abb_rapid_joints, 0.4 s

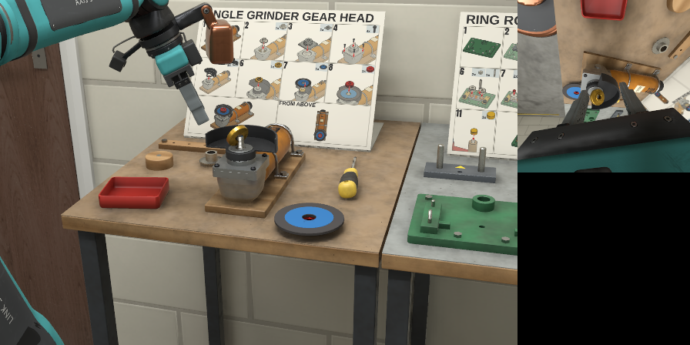R joints 18 -26 118 -20 78 61, 388 -185 170, 8 -38 -92, 97 22 -1, 56. Camera -780 -347 532, 92 5 -38, 4 -100 -3
MoveAbsJ [18.1,-26.4,117.6,-19.9,77.8,61.3], vmax, fine, tool0;
g_MoveTo 56.1;

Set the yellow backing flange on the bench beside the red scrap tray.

MoveAbsJ [10.3,-18.5,114.9,-37.4,91.5,102.0], vmax, fine, tool0;
